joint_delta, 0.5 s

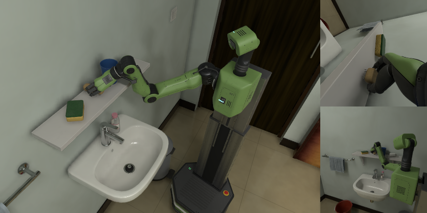R joints 65 34 90 -106 -45, 584 -501 1369, 0 -72 -70, 100 6 -5, 45, tips 16 22 124, 21 85 127, 3 78 126, -13 80 122. Torso joints 826. Camera 1180 315 2164, -60 -43 -67, -62 78 7

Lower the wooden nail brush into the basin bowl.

R532489492488477484t499514497i500498500m502484496r500498500
